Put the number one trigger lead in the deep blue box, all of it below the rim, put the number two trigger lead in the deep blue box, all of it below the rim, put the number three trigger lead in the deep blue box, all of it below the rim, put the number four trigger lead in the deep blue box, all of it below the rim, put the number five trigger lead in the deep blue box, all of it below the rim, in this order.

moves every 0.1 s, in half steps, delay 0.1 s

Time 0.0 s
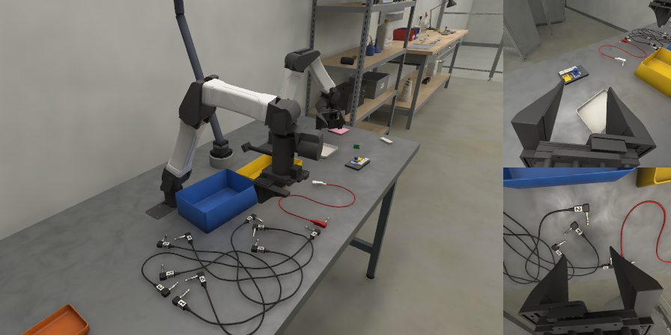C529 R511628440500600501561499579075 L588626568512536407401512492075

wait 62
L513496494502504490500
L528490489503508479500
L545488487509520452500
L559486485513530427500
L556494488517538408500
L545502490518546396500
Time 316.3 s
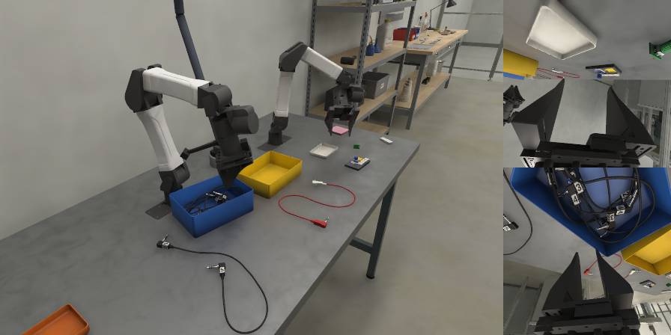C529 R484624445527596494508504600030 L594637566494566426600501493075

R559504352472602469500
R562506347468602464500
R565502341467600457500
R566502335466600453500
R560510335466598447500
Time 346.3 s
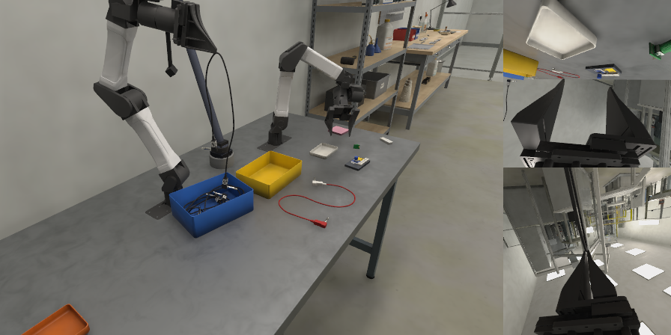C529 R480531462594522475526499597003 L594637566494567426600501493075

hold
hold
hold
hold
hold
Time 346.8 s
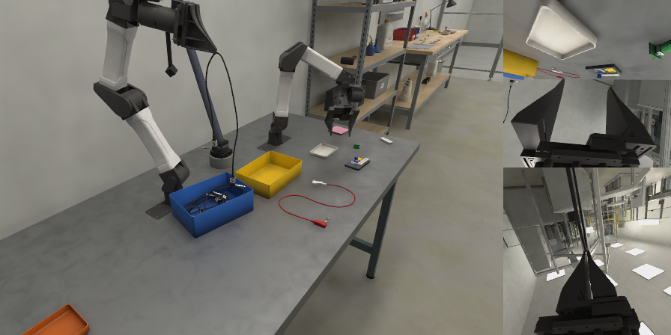C529 R480531462594522475526499597003 L594637566494567426600501493075

hold
hold
hold
hold
hold
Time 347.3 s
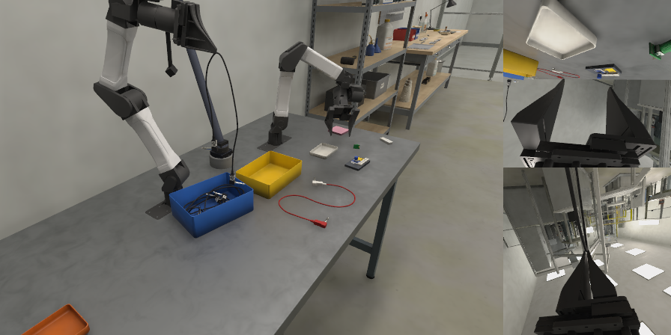C529 R480531462594521475526499597003 L594637566494567426600501493075

hold
hold
hold
hold
hold
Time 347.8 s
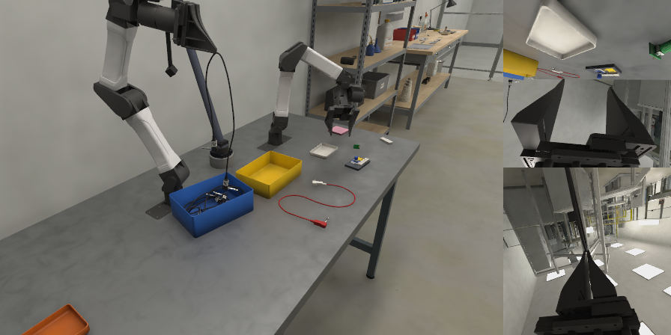C529 R480531462594521475526499597003 L594637566494567426600501493075

hold
hold
hold
hold
hold
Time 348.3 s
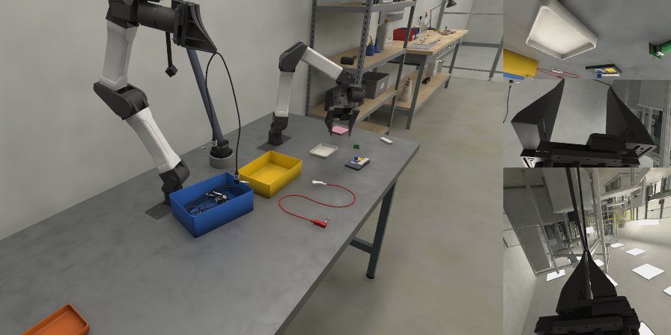C529 R480531462594521475526499597003 L594637566494567426600501493075

hold
hold
hold
hold
hold
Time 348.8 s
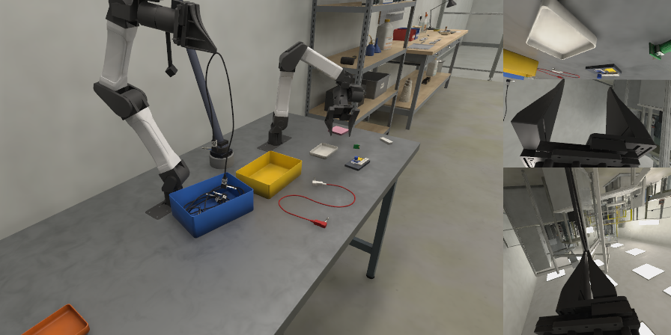C529 R480531462594521475526499597003 L594637566494567426600501493075

hold
hold
hold
hold
hold
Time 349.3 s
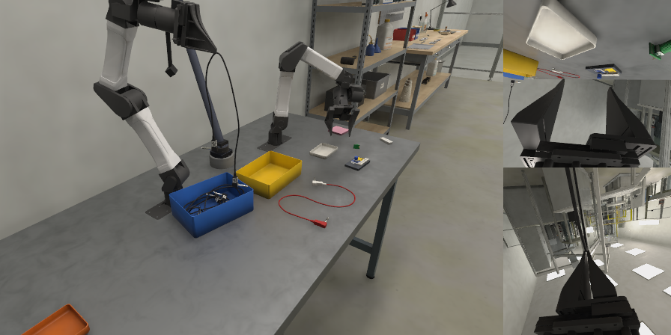C529 R480531462594521475526499597003 L594637566494567426600501493075

hold
hold
hold
hold
hold
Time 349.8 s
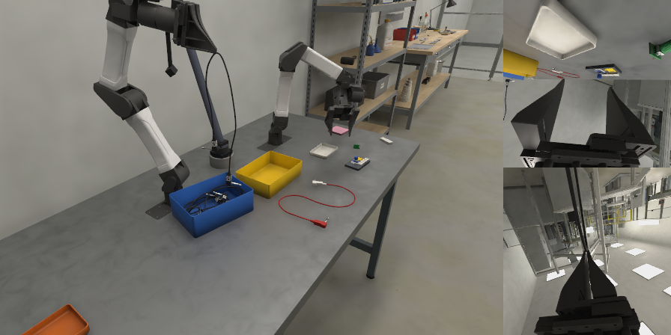C529 R480531462594521475526499597003 L594637566494567426600501493075

hold
hold
hold
hold
hold
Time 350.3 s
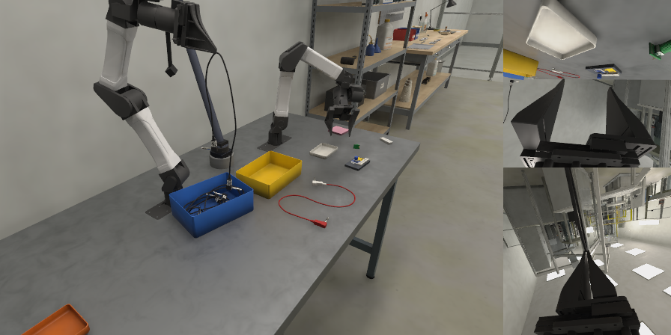C529 R480531462594521475526499597003 L594637566494567426600501493075

hold
hold
hold
hold
hold
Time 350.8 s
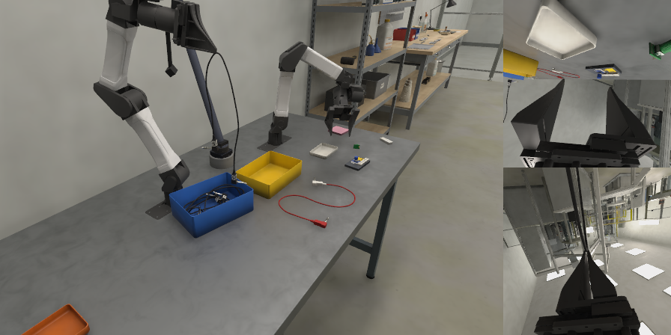C529 R480531462594521475526499597003 L594637566494567426600501493075

hold
hold
hold
hold
hold
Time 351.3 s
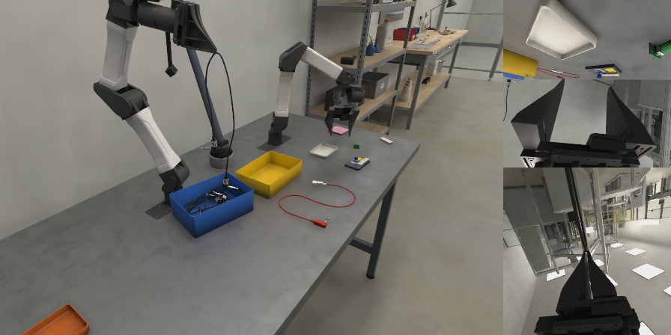C529 R480531462594521475526499597003 L594637566494567426600501493075

hold
hold
hold
R491518514502492509500
R486536518505492517500
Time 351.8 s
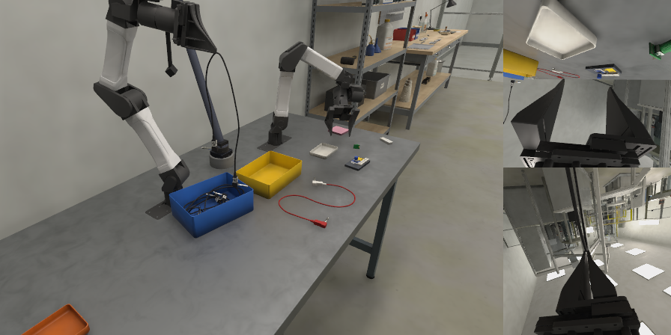C529 R480531462594522475526499597003 L594637566494567426600501493075

R472552490507512523500
R456560453509538522500
R434550404507574517500
R413536374506600510500
R392518371501608501500
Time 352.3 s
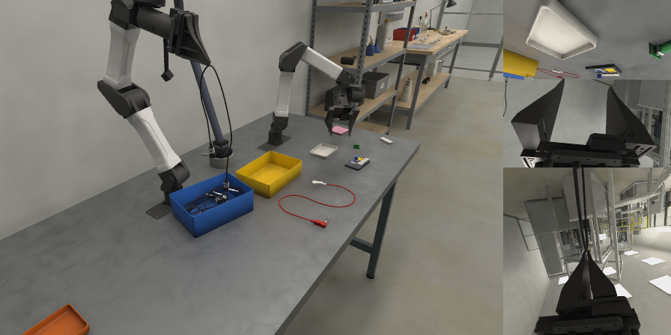C529 R473539452582532452551499586003 L594637566494567426600501493075

R382512385499606499500
R409532431503574503500
R466550492507520507500
R532558552508460509500
R571562589509422510500
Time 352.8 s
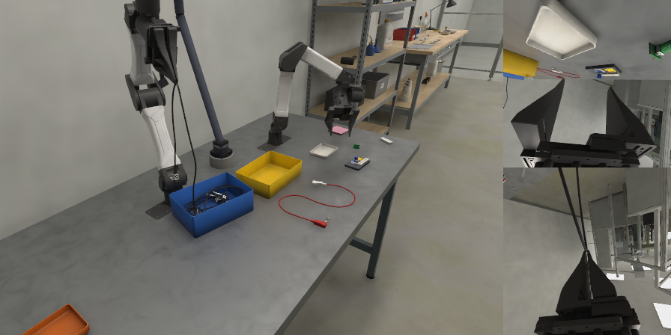C529 R458546439551538423584500555003 L594637566494567426600501493075

R589560613512400513500
R596562621514392519500
R602564607517398525500
R608568586514406531500
R613572574509404535500
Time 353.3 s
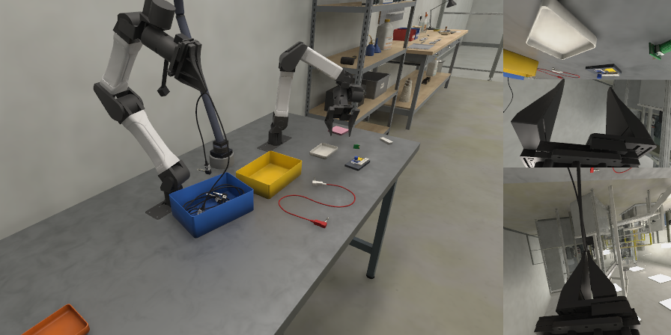C529 R474557459582549470535499594003 L594637566494567426600501493075

R614578575504398531500
R611586586499402520500
R606592599495414507500
R598598605495438494500
R600602601497464484500
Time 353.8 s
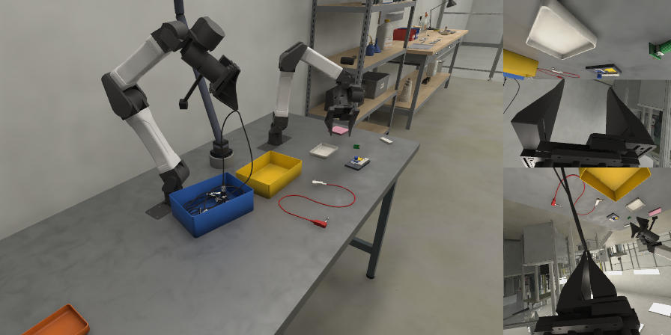C529 R493578476571568519478497597003 L594637566494567426600501493075

R605604594
R608598586
R608582570501508477500
R600566556
R580538533
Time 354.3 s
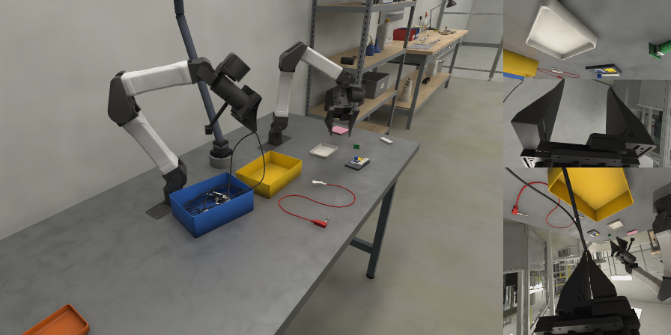C529 R505600493569568526466499594003 L594637566494567426600501493075

R558516518
hold
hold
hold
hold
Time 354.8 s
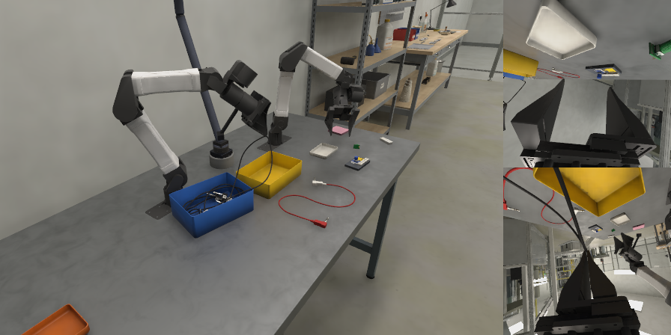C529 R513603496574562524469500595003 L594637566494567426600501493075

hold
hold
hold
hold
hold
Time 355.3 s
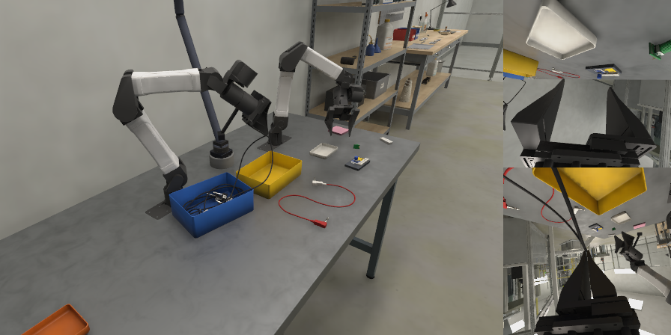C529 R513602495575562524470500595003 L594637566494567426600501493075

hold
hold
hold
hold
hold
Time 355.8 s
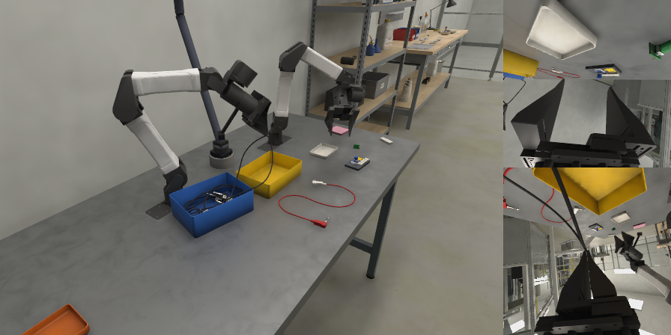C529 R513602495575562524470500595003 L594637566494567426600501493075

hold
hold
hold
hold
hold
